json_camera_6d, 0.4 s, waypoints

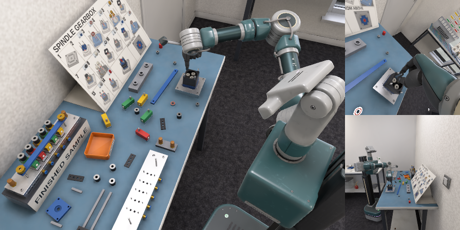R 64 -216 1162, -1 62 79, 16 -78 61, 0, tips 15 38 124, 16 56 125, 6 45 64, -10 41 58, -22 41 52. Base. Camera 915, 0 -61 -79
{"arm": {"position": [0.064, -0.216, 1.162], "rotation": [-0.987, -0.131, 0.093, 0.160, -0.776, 0.610], "gripper": 0.000, "thumb": [0.015, 0.038, 0.124], "index": [0.016, 0.056, 0.125], "middle": [0.006, 0.045, 0.064], "ring": [-0.010, 0.041, 0.058], "little": [-0.022, 0.041, 0.052]}, "base": [0.000, 0.000, 0.000]}

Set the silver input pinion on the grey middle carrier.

{"arm": {"position": [0.084, -0.199, 1.166], "rotation": [-0.986, -0.129, 0.102, 0.164, -0.772, 0.615], "gripper": 0.000, "thumb": [0.016, 0.044, 0.123], "index": [0.017, 0.049, 0.123], "middle": [0.006, 0.045, 0.064], "ring": [-0.010, 0.041, 0.058], "little": [-0.021, 0.042, 0.052]}, "base": [0.000, 0.000, 0.000]}
